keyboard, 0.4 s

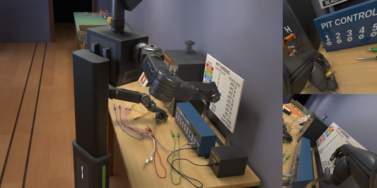R 362 649 1319, 12 94 32, 35 -34 87, 13, tips 14 21 91, 14 58 92, 6 37 62, -8 34 56, -18 33 50. L 190 985 1709, 23 91 -34, -82 -1 -57, 13, tips 14 -21 90, 14 -57 92, 5 -36 62, -8 -34 55, -18 -33 50. Base. Camera 994, 2 42 91, 100 -5 0

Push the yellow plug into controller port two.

R> w1 L> a10 f6 w12 k3 l2 x1
